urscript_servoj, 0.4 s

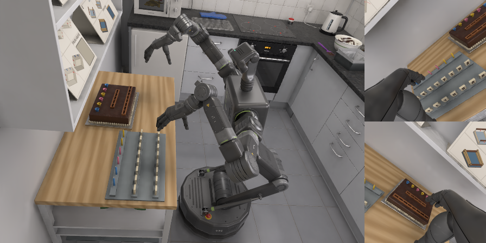R joints 137 26 -83 86 -88 98 -121, 494 -88 356, 0 0 -100, 100 0 0, 96, tips 15 -12 123, 21 106 124, 4 106 125, -13 107 122, -28 104 102. L joints 130 69 -78 120 92 -97 51, 405 288 257, 0 0 -100, -100 0 0, 96, tips 15 12 123, 21 -106 124, 4 -106 125, -13 -107 122, -28 -104 102. Torso joints 207. Base. Camera 473 1132 999, -9 -76 -64, -99 2 12
servoj([2.3887, 0.4624, -1.4534, 1.4929, -1.5416, 1.7100, -2.1064]) # right
rq_move(0) # right
set_thumb([0.015, -0.012, 0.123]) # right
set_index([0.021, 0.106, 0.124]) # right
set_middle([0.004, 0.106, 0.125]) # right
set_ring([-0.013, 0.107, 0.122]) # right
set_little([-0.028, 0.104, 0.102]) # right
servoj([2.2666, 1.2018, -1.3641, 2.0913, 1.6126, -1.7005, 0.8905]) # left
rq_move(0) # left
set_thumb([0.015, 0.012, 0.123]) # left
set_index([0.021, -0.106, 0.124]) # left
set_middle([0.004, -0.106, 0.125]) # left
set_ring([-0.013, -0.107, 0.122]) # left
set_little([-0.028, -0.104, 0.102]) # left
set_torso([0.207])
set_base([0.000, 0.000, 0.0000])

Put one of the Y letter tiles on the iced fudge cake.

servoj([2.3890, 0.4551, -1.4548, 1.4867, -1.5421, 1.7115, -2.1072]) # right
servoj([2.2636, 1.2075, -1.3647, 2.0903, 1.6127, -1.6968, 0.8857]) # left
set_base([0.001, 0.008, 0.0181])
